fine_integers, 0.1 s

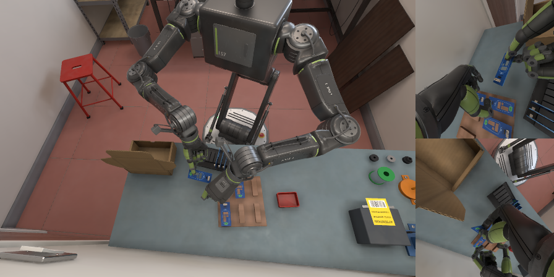R 544 61 127, 69 44 -58, -57 -18 -81, 0, tips 15 41 124, 17 52 125, 6 45 63, -10 42 56, -22 42 51. L 557 161 98, -10 -8 -99, -92 38 6, 29, tips 16 -16 107, 16 -77 108, 6 -43 74, -10 -41 66, -22 -39 59. Base. Camera 691 263 813, -37 -28 -88, -48 87 -8
54407,6100,12702,-18679,12173,-4725,0,1543,4073,12401,1652,5249,12509,640,4498,6288,-999,4215,5616,-2188,4197,5097,55715,16103,9759,16842,-25018,159,2885,1555,-1638,10674,1634,-7727,10790,599,-4318,7437,-959,-4074,6550,-2154,-3924,5910,0,0,0

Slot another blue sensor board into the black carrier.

52494,6179,12378,-17299,15268,-3963,0,1712,4976,12098,1796,4329,12148,639,4459,6287,-1009,4233,5594,-2128,4120,5091,55614,17227,8718,13898,-27659,115,2890,1470,-1563,10697,1629,-7740,10793,601,-4320,7449,-960,-4077,6566,-2137,-3924,5912,-11,9,0
